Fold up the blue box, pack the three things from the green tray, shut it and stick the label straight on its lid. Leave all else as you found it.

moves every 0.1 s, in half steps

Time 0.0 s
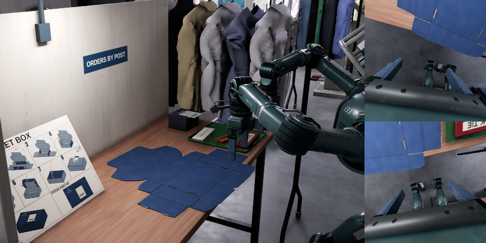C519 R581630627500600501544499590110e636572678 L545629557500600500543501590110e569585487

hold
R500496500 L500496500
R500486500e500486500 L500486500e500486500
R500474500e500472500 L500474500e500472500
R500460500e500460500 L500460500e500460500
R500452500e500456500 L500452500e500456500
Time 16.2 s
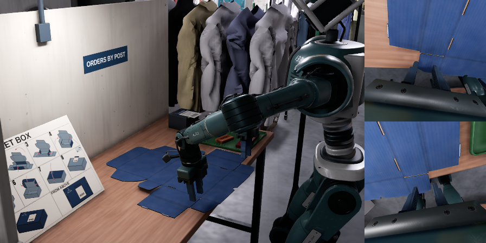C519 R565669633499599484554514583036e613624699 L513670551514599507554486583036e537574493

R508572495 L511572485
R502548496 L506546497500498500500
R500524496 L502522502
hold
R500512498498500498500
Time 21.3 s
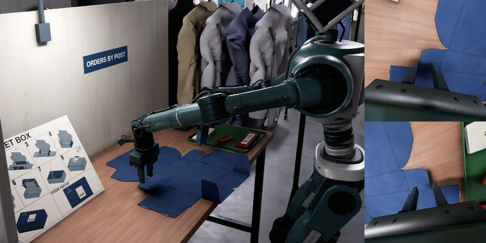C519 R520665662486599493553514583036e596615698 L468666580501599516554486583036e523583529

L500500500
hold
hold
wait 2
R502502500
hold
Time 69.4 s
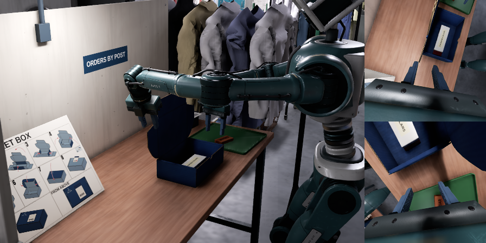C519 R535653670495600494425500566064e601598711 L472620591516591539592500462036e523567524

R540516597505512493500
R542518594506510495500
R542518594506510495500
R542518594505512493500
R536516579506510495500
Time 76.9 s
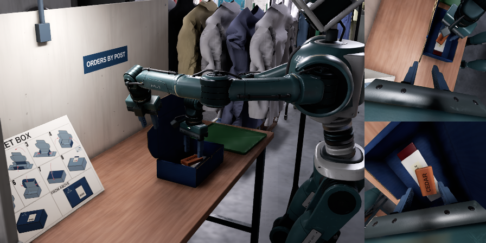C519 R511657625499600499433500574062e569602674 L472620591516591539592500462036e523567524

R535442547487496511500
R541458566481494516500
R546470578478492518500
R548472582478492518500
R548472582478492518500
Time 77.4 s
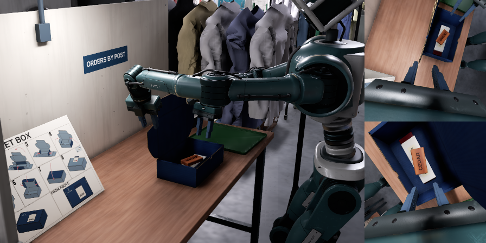C519 R522646642485597483429501570036e587602700 L472620591516591539592500462036e523567524

R546472582478490518500
R547472584478490518500
R544472582478492520500
R536472579476492520500e610466551
R521474572476492519500
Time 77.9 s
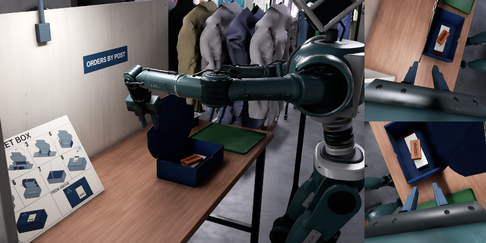C519 R533638664470588463423500564036e617597718 L472620591516591539592500462036e523567524

R492474565476492519500
R463476556476490519500
R434476547474490519500
R415476539474490519500
R426480527479494516500
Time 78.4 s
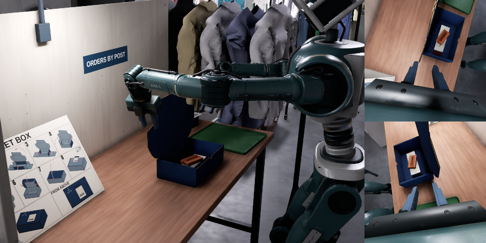C519 R522631678460571442418501558036e619597719 L472620591516591539592500462036e523567524

R461490512
R492498503498500502500
hold
hold
R489508495500500498500 L499530514500500498500
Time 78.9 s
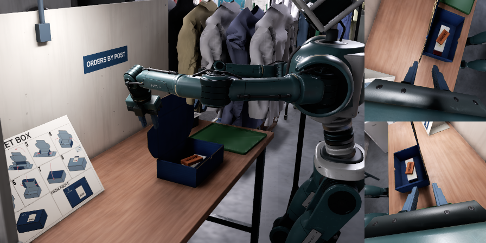C519 R518630680458567439418500557036e616599717 L472620591516591539592500462036e523567524

R479516488498500496500 L501558526498502496500
R474526480 L503570532
R475532474500502498500 L505562528
R479534466 L510556523
R481534466 L510550521e500518516
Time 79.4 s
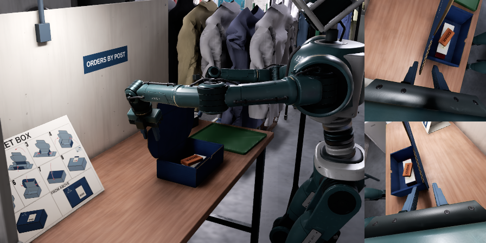C519 R512636674459567438418502557036e609602713 L474635598518591538592498461036e522575531

R486524477500500500500 L505532514
L503512506
hold
R502500500500500500464 L500498500500500500464
R500500500
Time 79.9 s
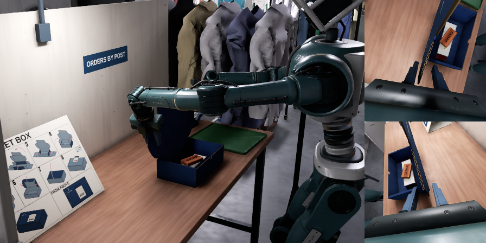C519 R510639671459567438418502557032e608604712 L474639599518591538592498461030e522576532

L500500500
R498500500
hold
hold
hold
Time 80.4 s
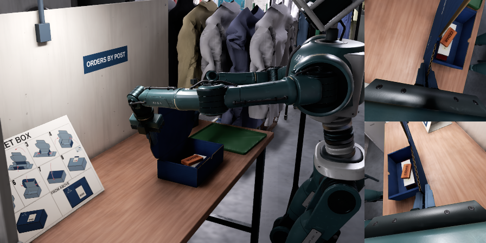C519 R510639671459567438418502557002e607604712 L474639599518591538592498461002e522576532

R500502500 L500502502
R500502498500504500500 L500502502500496500500
R504504496500516500500 L504504500500484500500
R509504491502530500500 L510504499500470502500
R511504489502538500500 L514504499500462502500
R511506487502540500500 L514504499500460502500
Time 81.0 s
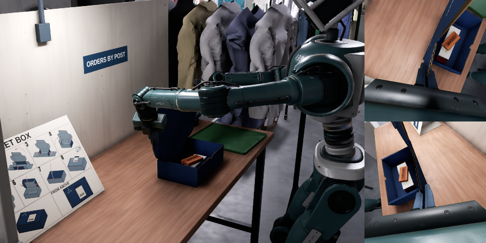C519 R511639670448567447429501571002e614603714 L476639599511591540597499478002e523575525

R511506487502540498500 L514504499500460500500
R509506485502540498500e519494510 L514504501500462500500e507482465
R509506485502540498500 L514504501500462500500
R507506485502538498500 L514504503500460500500
R507506485502538498500 L514506503500460500500
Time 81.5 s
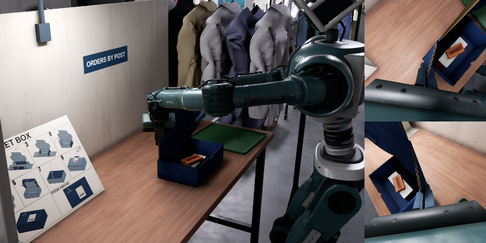C519 R514639667432566469458500591002e619604716 L479639599494591542599500512002e524571517

R506506483502538498500 L514506503500460500500
R504506483502538498500 L512506503500462498500
R502506484500538498500 L513506505500462498500
R500506484500538498500 L513506505500460498500e499478506
R500506484500538500500 L513508505500460498500
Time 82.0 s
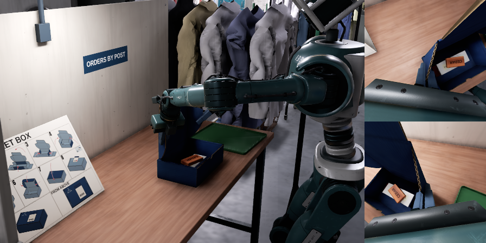C519 R515640663425566494491500600002e617613710 L482639600479590538589501546002e525566515

R500504484500538500500 L511508505500462498500
R498504484500540500500 L511508505500460498500
R498504484500538500500 L511508507500460498500
R498504484500538502500 L511510505502460498500
R498506484502538504500 L513510505504462500500
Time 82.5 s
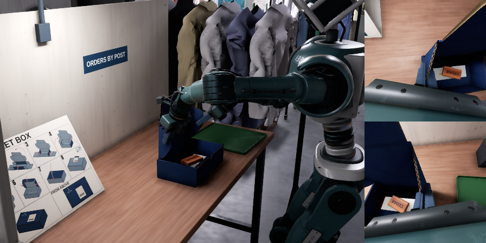C519 R516640659426565520526500597002e610624697 L485639602465589530568502573002e524564518

R498506484503538508500 L513512505504462502500
R498508484503536510500 L513514505506462501500
R500508484505534512500 L514514503507464505500e495508515
R505512487508522519500 L516520496511476513500
R511516489515510527500 L517524490514488521500
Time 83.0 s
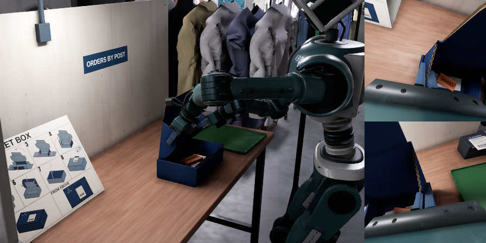C519 R516642655429555544553502584002e605631684 L488640603449582525544500590002e523566520

R515520490517502530500e528512501 L517528486517496524500
R513520493519500530500e527508505 L515528486517498526500
R514522497521496530500 L515530486517502528500
R514522497523494530500 L513530487515504529500
R512522497523494530500 L513530487515506529500
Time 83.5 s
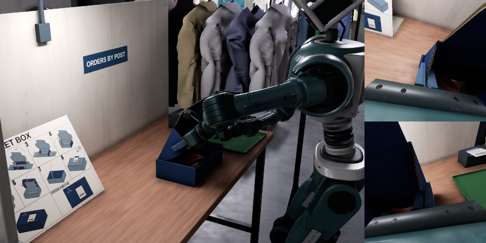C519 R520647653416525549551502586002e613633685 L493645601428559537545500589002e526580513

R510520497521496528500 L511528487513506527500e516548482
R508512499514496519500 L507520491508504515500e509524489
L503510494
L502506496
L502506496500500496500
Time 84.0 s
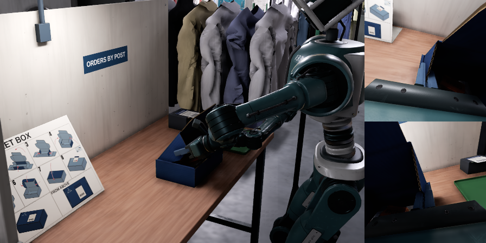C519 R522650652412509547547500588002e615634685 L494648599422545543548501588002e529586511

hold
hold
L502506498500500496516
L509502493
L538480478
L564458461e514480456
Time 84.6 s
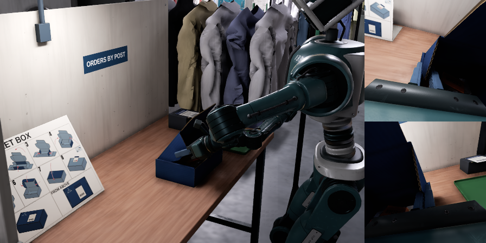C519 R522650652413510548548500588002e615634685 L498648597423547543548500588018e529586509

L562456456494506499500
L540464462486514499500
L513476469478522500500
L497482472474528503500
L489484475472530501500e526458455
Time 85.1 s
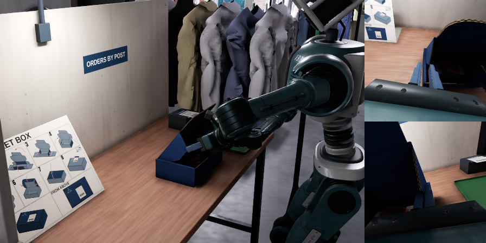C519 R522650652413509548548500588002e615634685 L506639588429553546560512579018e534576496

L488480479472528501540e524464461
L483470488472528501540e516458474
L478462496470530501540e513454485
L473450507470530501500
L471444513472528501500e497444508
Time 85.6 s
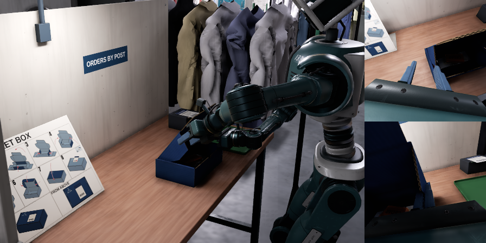C519 R522650652413509548548500588002e615634685 L502631585441565548578530555049e538564490

L469442515472528501500e494442519
L470442517470530501500e492446523
L470440517470530501500e492448525
L474442519472530499500
L484452526472528499500
